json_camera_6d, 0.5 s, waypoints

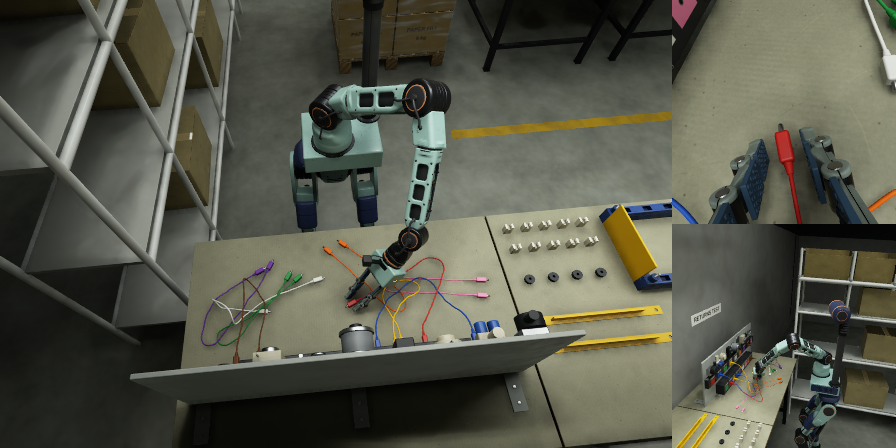R 59 228 1198, -53 69 49, -51 -72 47, 34. Base. Camera 1164, -3 -53 -85
{"arm": {"position": [0.059, 0.228, 1.198], "rotation": [-0.681, 0.002, -0.733, -0.506, -0.725, 0.468], "gripper": 0.034}, "base": [0.000, 0.000, 0.000]}

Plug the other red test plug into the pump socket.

{"arm": {"position": [0.059, 0.228, 1.198], "rotation": [-0.684, -0.003, -0.730, -0.498, -0.729, 0.470], "gripper": 0.000}, "base": [0.000, 0.000, 0.000]}
